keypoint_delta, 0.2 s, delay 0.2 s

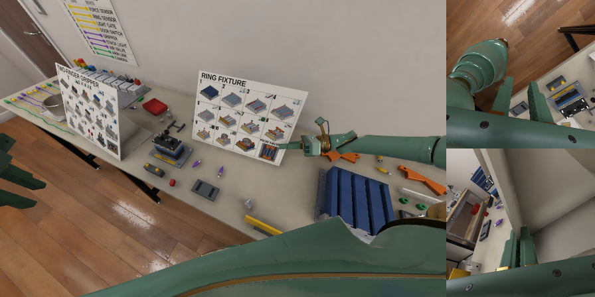R 239 470 372, -93 32 18, 32 50 80, 3. L -343 257 96, 0 100 -1, -22 1 98, 24. Base. Camera 553, 0 80 61, 100 0 0

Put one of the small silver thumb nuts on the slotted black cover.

R477499475504503516502499508 L500500500 B500500500
